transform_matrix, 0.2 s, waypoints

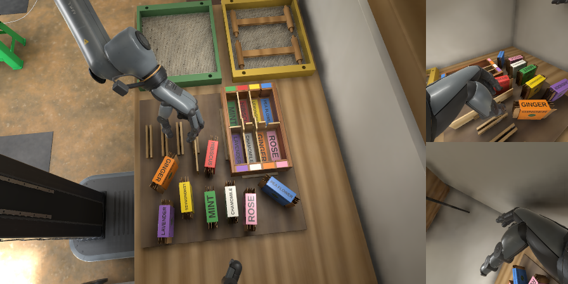R 530 -241 336, 75 66 1, 64 -72 -26, 96, tips 17 -13 122, 29 106 124, 6 107 125, -18 107 121. L 412 90 123, -13 -50 -86, -98 21 2, 33, tips 16 -23 123, 26 -72 124, 6 -72 125, -13 -40 64. Camera 471 -152 722, 3 34 -94, 99 -10 0
right matrix: 0.166 0.642 0.749 0.530 -0.196 -0.723 0.663 -0.241 0.966 -0.257 0.006 0.336; gripper: 0.096; thumb: 0.017 -0.013 0.122; index: 0.029 0.106 0.124; middle: 0.006 0.107 0.125; ring: -0.018 0.107 0.121
left matrix: -0.169 -0.977 -0.129 0.412 -0.841 0.211 -0.499 0.090 0.515 0.024 -0.857 0.123; gripper: 0.033; thumb: 0.016 -0.023 0.123; index: 0.026 -0.072 0.124; middle: 0.006 -0.072 0.125; ring: -0.013 -0.040 0.064

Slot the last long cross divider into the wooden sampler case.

right matrix: 0.167 0.641 0.750 0.530 -0.196 -0.723 0.662 -0.241 0.966 -0.257 0.005 0.336
left matrix: -0.036 -0.998 -0.047 0.434 -0.827 0.056 -0.559 0.122 0.561 0.019 -0.828 0.116; thumb: 0.016 -0.022 0.123; middle: 0.006 -0.071 0.125; ring: -0.013 -0.040 0.066
